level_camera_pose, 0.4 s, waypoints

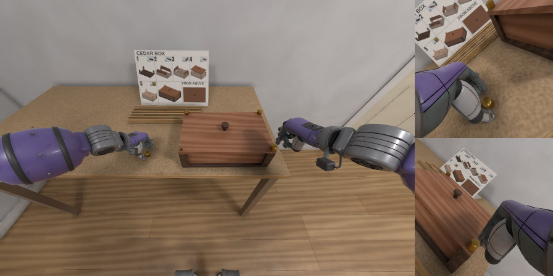R 243 360 297, -10 96 27, -33 -29 90, 0, tips 21 44 80, 17 48 125, 6 44 75, -10 40 66. L -265 492 352, 0 100 0, -17 0 -99, 44, tips 15 -17 125, 21 -76 125, 4 -76 126, -12 -77 122. Base. Head 0 49. Camera 522, 0 75 66, 100 0 0
R561590324490596527467471590000t500500500i500500500m500500500r500500500 L434623338500600500483500401044t500500500i500500500m500500500r500500500 B500500500 E500500

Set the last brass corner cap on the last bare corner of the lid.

R561591324 L434626338500600500483500401044m500501500 E501500
